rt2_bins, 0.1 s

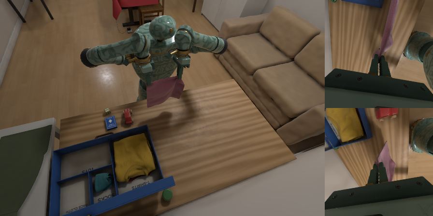R 502 -163 1091, 25 9 -97, -97 1 -25, 4. L 497 13 1089, 25 -7 -97, -97 -2 -25, 6. Base. Camera 1030 -280 1677, -51 20 -84, 31 95 4

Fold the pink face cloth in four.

0 128 128 128 128 128 128 249 128 128 128 128 128 128 245 128 142 128
